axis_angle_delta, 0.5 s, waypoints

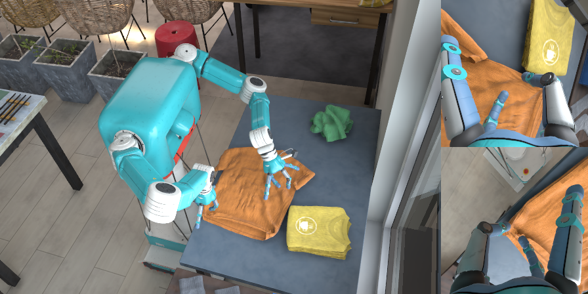R 277 -226 43, -9 0 -100, 100 1 -9, 23, tips 0 -18 123, 93 0 112, 0 18 123, -94 0 110. L 546 -86 87, 45 -29 -85, 79 -31 52, 36, tips 0 25 123, 96 0 108, 0 -24 123, -96 0 109. Base. Camera 765 -1001 1369, -30 60 -74, 94 32 -12

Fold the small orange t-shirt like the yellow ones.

right position: 3.1 2.9 0.1; rotation: -0.04 -1.00 0.00 4.4; gripper: 2.3; thumb: 0.0 0.0 0.0; index: 0.3 0.0 -0.3; middle: 0.0 0.0 0.0; ring: -0.3 0.0 -0.2
left position: 1.2 9.3 -1.3; rotation: 0.30 0.53 0.79 21.8; gripper: 3.6; index: 0.0 0.0 0.0; middle: 0.0 -0.1 0.0; ring: 0.0 0.0 0.0
base: 0.0 0.0 0.0
